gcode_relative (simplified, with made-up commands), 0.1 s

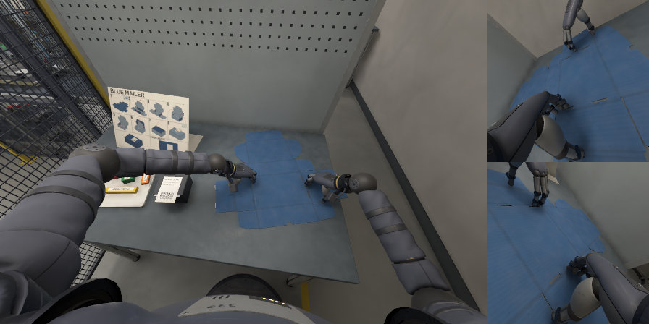R 515 -274 23, -2 -1 -100, 84 55 -2, 79, tips 15 0 125, 21 94 125, 4 94 125, -12 95 122, -28 96 107. L 526 36 22, -1 2 -100, -54 84 2, 82, tips 15 0 125, 21 -94 125, 4 -100 125, -12 -95 122, -28 -96 107. Base. Head 4 51. Camera 126 6 680, 63 5 -78, 8 -100 0

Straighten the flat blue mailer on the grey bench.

T1 G91 G1 X-0.5 Y0.1 Z10.2 A0.0 B0.0 C0.0 S79.8
T2 G91 G1 X0.8 Y-0.5 Z10.3 A0.0 B0.0 C0.0 S81.5
T2 M100 (middle) 0.0 3.6 0.1
